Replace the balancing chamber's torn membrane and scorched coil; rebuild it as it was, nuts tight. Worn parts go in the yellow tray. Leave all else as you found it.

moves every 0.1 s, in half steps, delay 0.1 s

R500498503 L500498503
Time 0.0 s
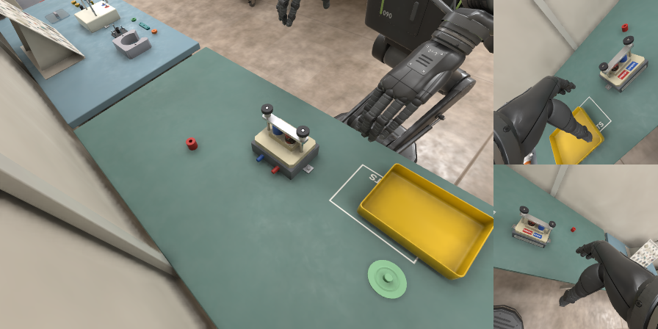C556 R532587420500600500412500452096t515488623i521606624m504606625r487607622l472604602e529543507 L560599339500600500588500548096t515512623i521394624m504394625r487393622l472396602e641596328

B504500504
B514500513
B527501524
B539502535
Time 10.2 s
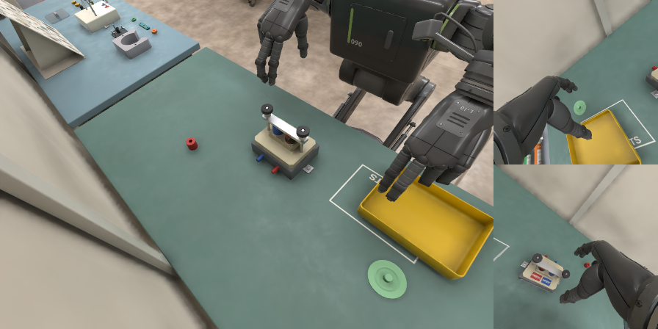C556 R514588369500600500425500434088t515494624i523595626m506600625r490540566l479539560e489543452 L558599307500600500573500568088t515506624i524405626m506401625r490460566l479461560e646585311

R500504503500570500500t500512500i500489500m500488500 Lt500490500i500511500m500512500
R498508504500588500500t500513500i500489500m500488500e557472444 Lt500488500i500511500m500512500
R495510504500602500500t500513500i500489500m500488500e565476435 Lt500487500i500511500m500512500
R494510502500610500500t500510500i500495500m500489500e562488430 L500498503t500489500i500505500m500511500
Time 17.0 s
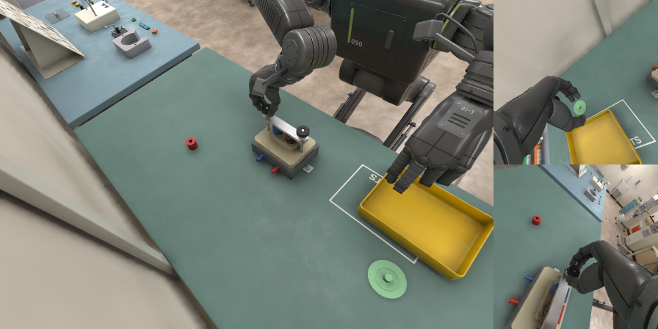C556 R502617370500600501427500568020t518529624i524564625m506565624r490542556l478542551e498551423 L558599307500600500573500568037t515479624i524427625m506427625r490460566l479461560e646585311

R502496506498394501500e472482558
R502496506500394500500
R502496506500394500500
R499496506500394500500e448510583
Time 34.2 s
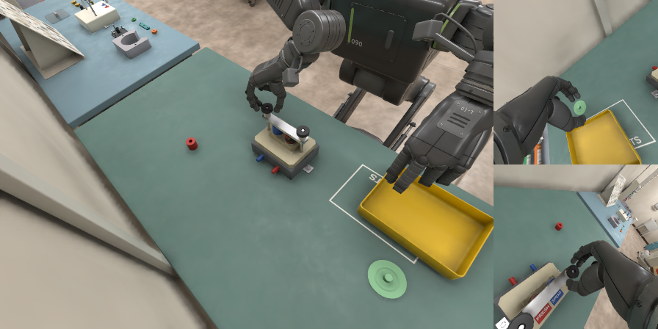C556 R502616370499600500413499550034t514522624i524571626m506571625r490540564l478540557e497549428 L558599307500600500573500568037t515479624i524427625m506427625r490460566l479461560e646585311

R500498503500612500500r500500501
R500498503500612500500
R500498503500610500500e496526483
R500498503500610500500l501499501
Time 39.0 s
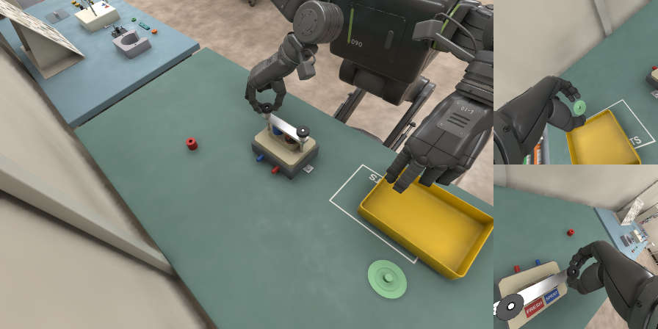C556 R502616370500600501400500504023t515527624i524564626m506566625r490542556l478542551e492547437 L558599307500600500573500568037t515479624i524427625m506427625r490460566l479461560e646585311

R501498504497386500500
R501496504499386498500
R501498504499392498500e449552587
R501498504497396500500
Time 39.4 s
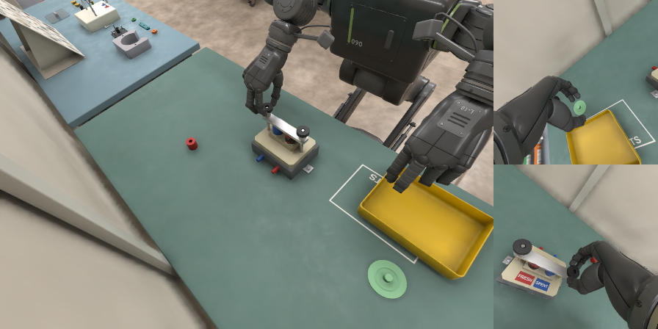C556 R502616370500600501429501430023t515527624i524564626m506566625r490542556l478542551e480554455 L558599307500600500573500568037t515479624i524427625m506427625r490460566l479461560e646585311

R501496504497418500500
R500496503497456500500
hold
hold
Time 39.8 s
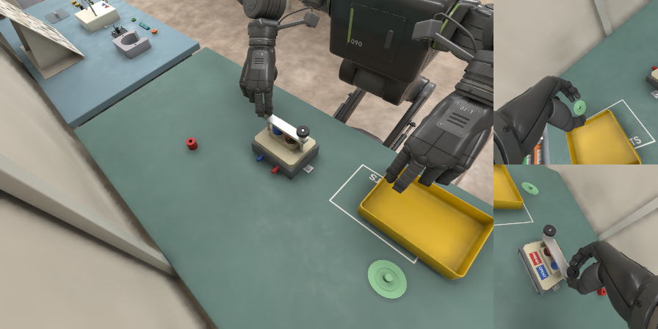C556 R502616370500600500478500403023t515527624i524564626m506565625r490542556l478542551e474563466 L558599307500600500573500568037t515479624i524427625m506427625r490460566l479461560e646585311

hold
R500498503t500507499i499496499m500497499
R500498503500502500500t500501500i500499500m500499500
R500498503500514500500t500499500i500501500m500501500
R500498503500530500500t500499500i500502500m500502500
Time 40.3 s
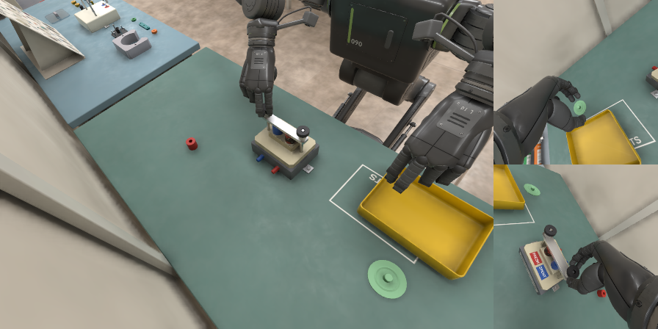C556 R502616370500600500478500402024t515526625i525565626m506566625r490542556l478542551e474563466 L558599307500600500573500568037t515479624i524427625m506427625r490460566l479461560e646585311

R501498504500560500500t500498500i500502500m500502500e523460468
R503498503500586500500t500498500i500503500m500503500
R503498500500602500500t500497500i499507500m500504500r500498502l500499501
R501498502500610500500i499506499m500503500r500498506l501498505e557448408
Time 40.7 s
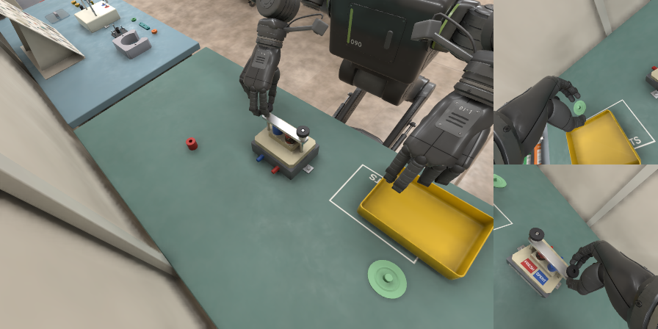C556 R502616370500600500434500425030t515524625i525568626m506569625r490542556l478542551e480553455 L558599307500600500573500568037t515479624i524427625m506427625r490460566l479461560e646585311

R501498502500614500500i499503499l500499503
R500496503501614502500i500499500l501499505
R500500503501612502500i500499500r500500502l501499504e558488412
R500500503501612502500i500499500r500500502
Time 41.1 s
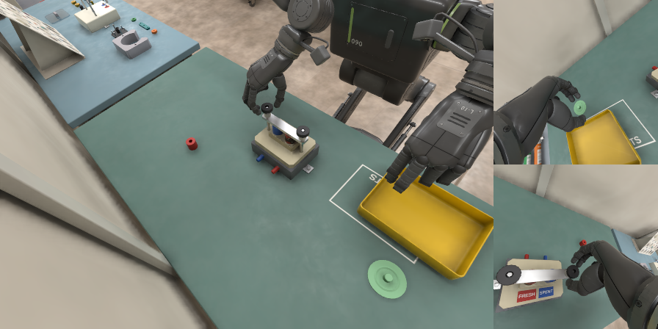C556 R502616370500600500401500488034t515522625i524572625m506571625r490540562l478540555e490548440 L558599307500600500573500568037t515479624i524427625m506427625r490460566l479461560e646585311

R501498502500612500500r500500502l500499502
R503498503500612500500r500500502
R501498504500612500500r500500502l500500501e524524447
R500500503500612500500r500500502
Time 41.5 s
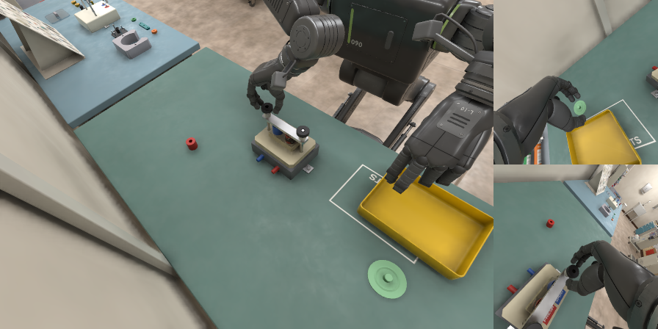C556 R502616370500600500423500564034t515522625i524571625m506571625r490540564l478539559e498549426 L558599307500600500573500568037t515479624i524427625m506427625r490460566l479461560e646585311

R500498503500610500500
R500500503500612500500e498526481
R500498503498610501500
R500498503498612501500
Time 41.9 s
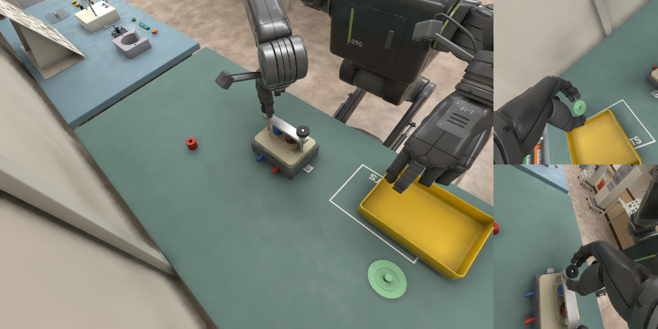C556 R503616370500600501495499600034t515522625i524571625m506571625r490540566l478539559e500555419 L558599307500600500573500568037t515479624i524427625m506427625r490460566l479461560e646585311

R498498504499610498500
R498498504499612498500e453512543
R501498504500612500500e441516560
R501498504500612500500
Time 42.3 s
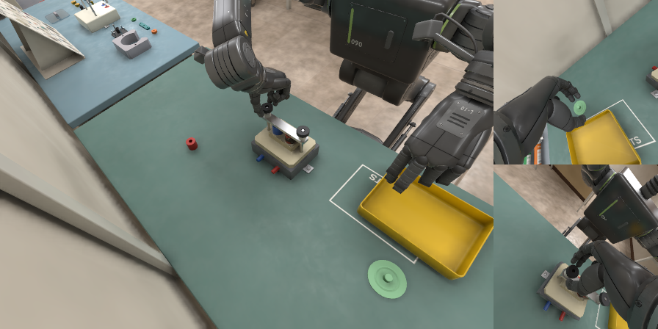C556 R502616370500600500577500564034t515522625i524571625m506571625r490540566l478539559e489558428 L558599307500600500573500568037t515479624i524427625m506427625r490460566l479461560e646585311

R501498504499612498500
R501496504497614500500
R501498504498612501500e475472600
R501498504498612501500e482476599
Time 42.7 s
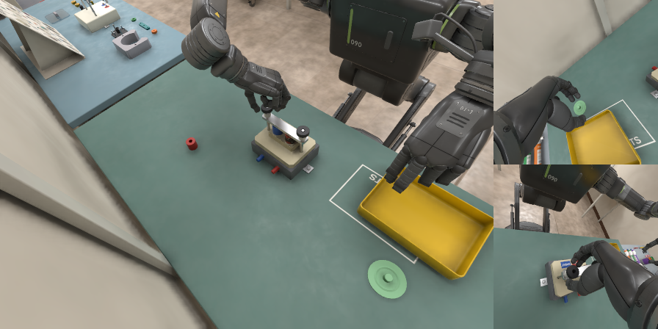C556 R502616370500600501599500486034t515522625i524571625m506571625r490540566l478539559e482554447 L558599307500600500573500568037t515479624i524427625m506427625r490460566l479461560e646585311

R503498503498610501500e493476593
R501498502498610501500e511462581
R501494502496574501500
R503496503497532500500
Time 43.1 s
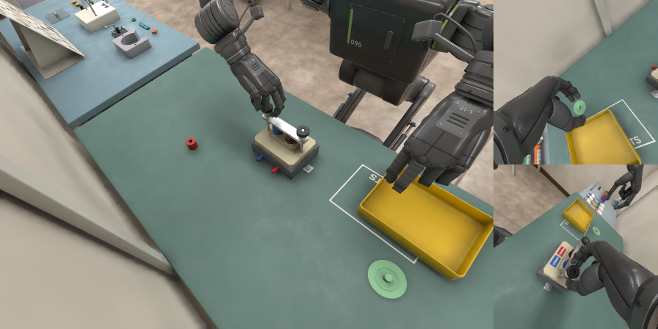C556 R502616370500600501566501425034t515522625i524571625m506571625r490540566l478539559e482549461 L558599307500600500573500568037t515479624i524427625m506427625r490460566l479461560e646585311

hold
hold
Rt500502500i500498500m500498500
Rt500506500i500495500m500495500e493508503
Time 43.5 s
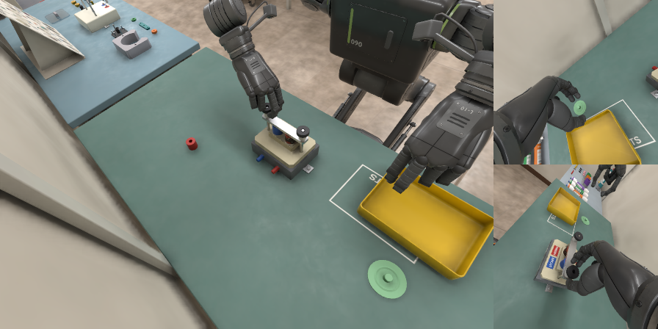C556 R502616370501600500555500416034t515522625i524571625m506571625r490540566l478539559e484546463 L558599307500600500573500568037t515479624i524427625m506427625r490460566l479461560e646585311

Rm500495500
R503498503500496500500t500505500i500495500m500495500e488514502
R501498502500482500500t500499500i500495500m500495500
R501498502500464500500i500495500m500500499
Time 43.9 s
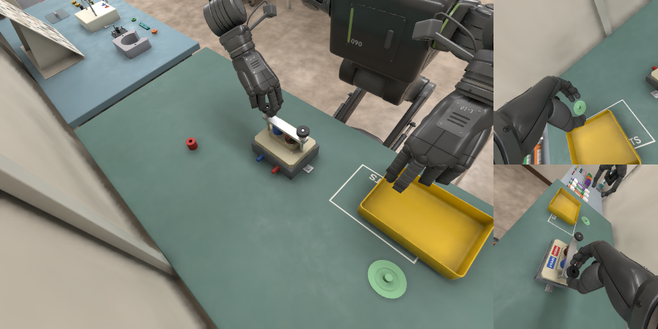C556 R502616370500600500556500417025t515526625i524566625m506567626r490540566l478539559e482548464 L558599307500600500573500568037t515479624i524427625m506427625r490460566l479461560e646585311

R500500503500434500500t500504499i500499500m500499499
R500500503500410500500t500512498i499497499m500496499r500500499l501500499
R498498501500398500500t500519496i499494498m500492498r500500497l501500497
R501498502500394500500t500521494i499491497m500491497
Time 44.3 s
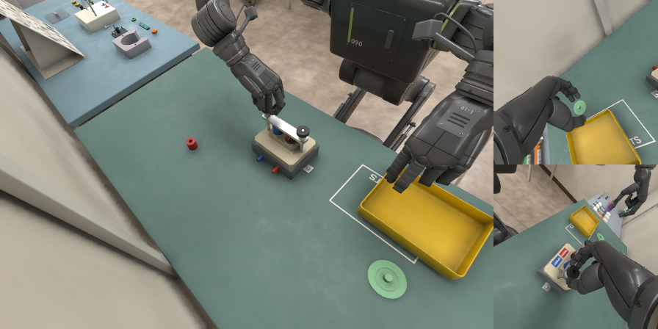C556 R502616370500600500586500449024t516526625i524565626m506565625r490540566l479539559e477558456 L558599307500600500573500568037t515479624i524427625m506427625r490460566l479461560e646585311

R501498502500392500500t500519494i499490497m500490496r500500497l501500497
R503498503500394500500t500520494i498489497m500489496r500500497l501500498e536512402
R503498503500392500500l501500498
R503496503501392502500i498490497r500500497l500500498
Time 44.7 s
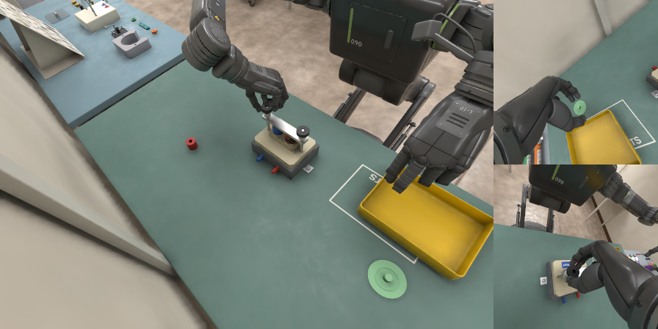C556 R502616370501600499594500534021t516528625i524564626m507565625r490540561l479539555e483565432 L558599307500600500573500568037t515479624i524427625m506427625r490460566l479461560e646585311

R501498502501394502500e548504426
R501498502501394502500t499520494r500501497l500500498e568462440
R503496503501392502500e579436455
R503496503500394503500e569440470
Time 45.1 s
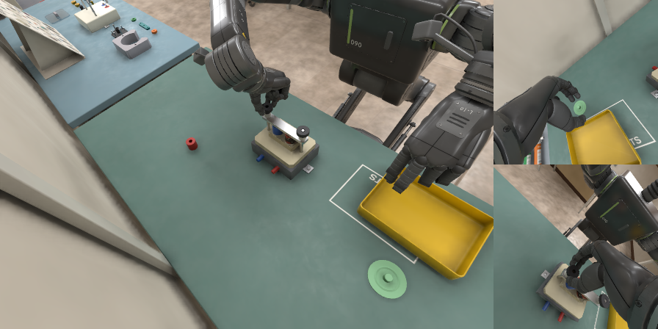C556 R502616370501600500551499586021t516528625i524564626m507564625r490540559l479539554e491563422 L558599307500600500573500568037t515479624i524427625m506427625r490460566l479461560e646585311

R503498503500392500500r500501498l500501499
R501498502500392500500
R501498502500394500500e510472515
R503496503498392501500t498520494r500501499l500501499
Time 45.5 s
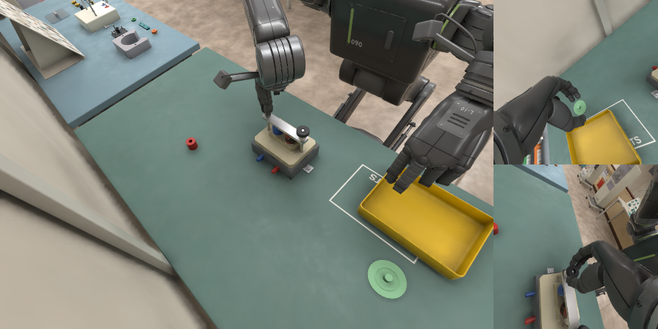C556 R502616370501600501476500597021t517528625i524564626m507564625r490541557l478540552e500554420 L558599307500600500573500568037t515479624i524427625m506427625r490460566l479461560e646585311

R503496503498392501500
R501498502498392501500
R501498502498394501500e474480554
R503498503498392501500
